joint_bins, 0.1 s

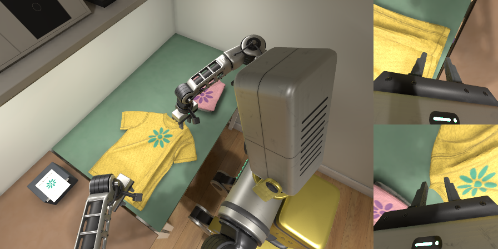R joints 111 35 -117 108 -77 70 -104, 419 -129 838, 0 3 -100, 18 98 3, 39. L joints 110 59 -116 111 -82 76 -124, 412 261 838, 0 -4 -100, -13 99 -4, 42. Torso joints 300. Base. Camera 137 228 1595, 31 -41 -86, -81 -58 -2

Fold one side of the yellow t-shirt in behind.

125 130 127 129 124 124 130 90 124 130 128 128 126 123 122 97 128 128 128 128
